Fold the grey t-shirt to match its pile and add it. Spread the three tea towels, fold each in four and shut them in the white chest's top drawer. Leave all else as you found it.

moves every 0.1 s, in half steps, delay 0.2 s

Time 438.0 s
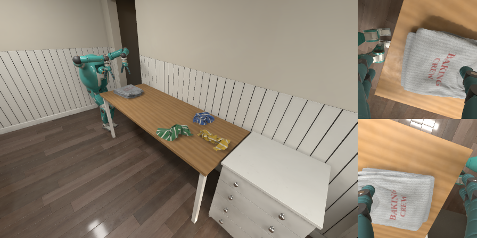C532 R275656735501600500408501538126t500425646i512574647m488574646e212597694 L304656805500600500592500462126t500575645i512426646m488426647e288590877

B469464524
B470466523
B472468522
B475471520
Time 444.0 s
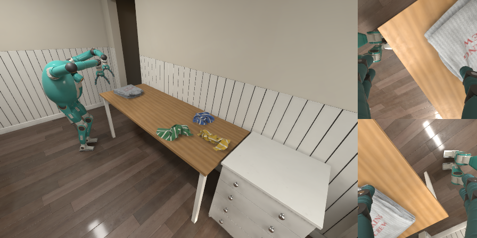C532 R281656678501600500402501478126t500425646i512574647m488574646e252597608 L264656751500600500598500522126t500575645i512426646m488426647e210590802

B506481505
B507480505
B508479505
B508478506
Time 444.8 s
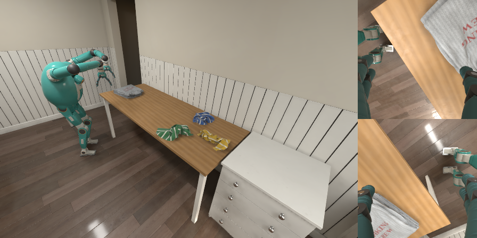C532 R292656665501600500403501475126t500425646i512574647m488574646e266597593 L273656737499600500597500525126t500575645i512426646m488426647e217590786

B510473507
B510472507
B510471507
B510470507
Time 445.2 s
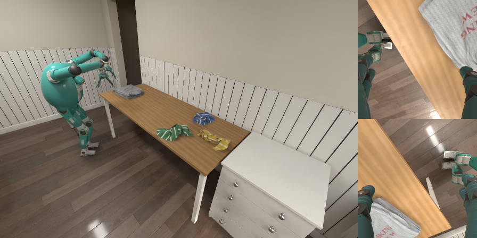C532 R298656658501600500404501473126t500425646i512574647m488574646e273597587 L278656731500600500596500527126t500575645i512426646m488426647e221590780

B510469508
B511469508
B511468509
B512467509
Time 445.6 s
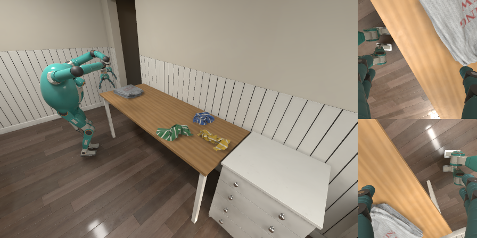C532 R307656648501600500404501471126t500425646i512574647m488574646e285597576 L285656720500600500596500529126t500575645i512426646m488426647e227590767

B512466509
B512466508
B512465509
B512464509
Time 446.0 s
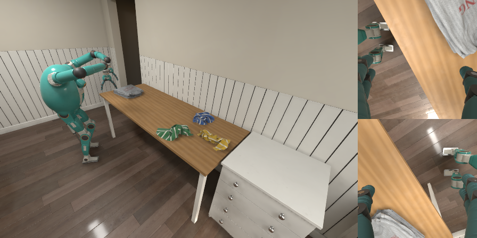C532 R317656639500600500405501468126t500425646i512574647m488574646e297597566 L293656710499600500595500532126t500575645i512426646m488426647e234590755

B512464509
B513464510
B513463510
B513462510
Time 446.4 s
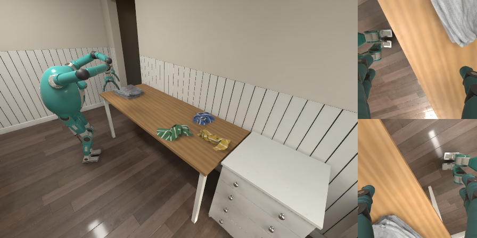C532 R327656630501600500406501465126t500425646i512574647m488574646e309597556 L301656700500600500594500534126t500575645i512426646m488426647e241590743

B513461510
B514461510
B514461510
B514461510
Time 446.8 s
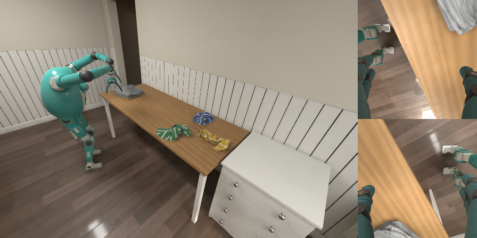C532 R338656620501600500407501463126t500425646i512574647m488574646e323597546 L311656689499600500593500537126t500575645i512426646m488426647e249590731

B514460510
B514460510
B514459511
B514459511
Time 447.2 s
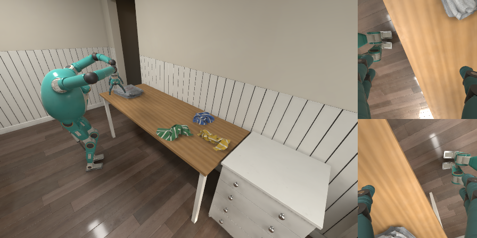C532 R349656611501600500408501460126t500425646i512574647m488574646e333597538 L319656680499600500592500540126t500575645i512426646m488426647e255590721

B514459511
B514459511
B515459510
B515459510
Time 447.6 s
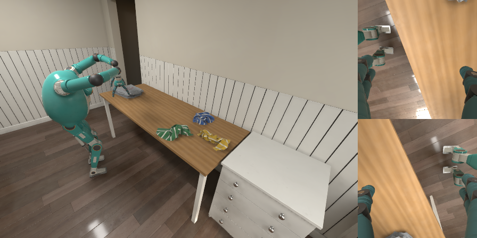C532 R363656600500600500410501457126t500425646i512574647m488574646e352597525 L331656668499600500590500543126t500575645i512426646m488426647e267590705

B514459511
B514459511
B515458511
B515458511
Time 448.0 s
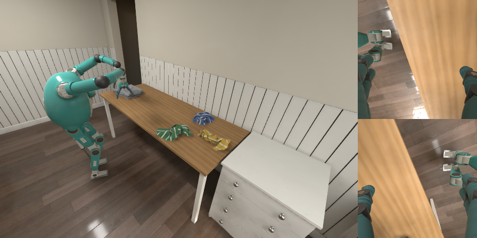C532 R377656591500600500411501454126t500425646i512574647m488574646e368597515 L342656657499600500589500546126t500575645i512426646m488426647e277590693

B514458511
B514459510
B514459510
B514459511
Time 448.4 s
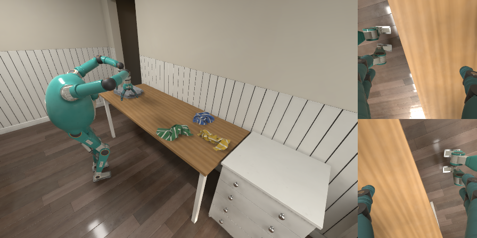C532 R389656583500600500413500451126t500425646i512574647m488574646e380597508 L352656648499600500587500549126t500575645i512426646m488426647e284590683

B515459511
B515460511
B514460510
B513460510
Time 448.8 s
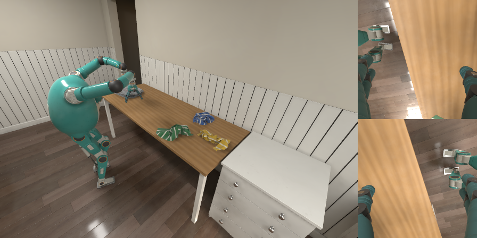C532 R404656573500600501414501448126t500425646i512574647m488574646e400597498 L365656637499600500586500552126t500575645i512426646m488426647e297590668

B513460510
B514461510
B514461510
B514461510
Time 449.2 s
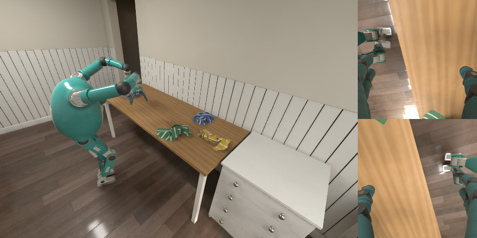C532 R417656565500600501416501446126t500425646i512574647m488574646e416597489 L377656628499600500584500554126t500575645i512426646m488426647e308590657

B513462510
B513463510
B513463510
B513463510
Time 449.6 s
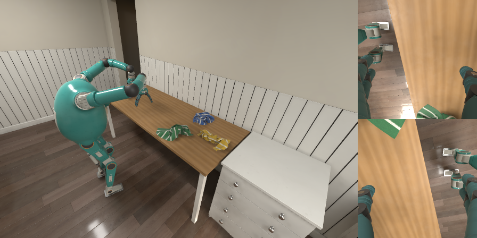C532 R431656558500600501418501443126t500425646i512574647m488574646e431597482 L388656620499600500582500557126t500575645i512426646m488426647e318590647

B512464509
B512465509
B512466509
B512466509
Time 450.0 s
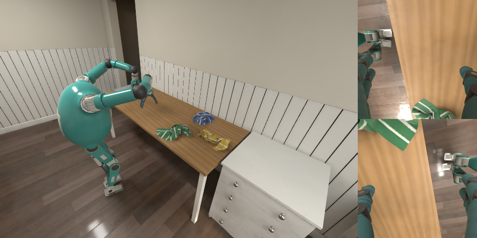C532 R442656553500600500419501441126t500425646i512574647m488574646e443597478 L398656613499600500581500559126t500575645i512426646m488426647e326590639

B512466508
B511468508
B511469508
B511469508
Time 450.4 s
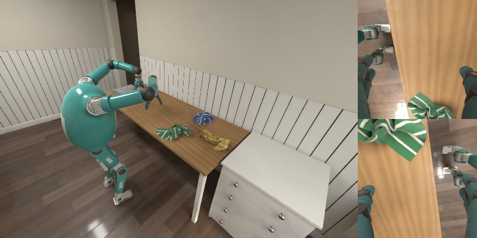C532 R455656546500600501421501439126t500425646i512574647m488574646e460597471 L409656606499600500579500561126t500575645i512426646m488426647e338590629

B510470508
B510471508
B510472507
B509472507
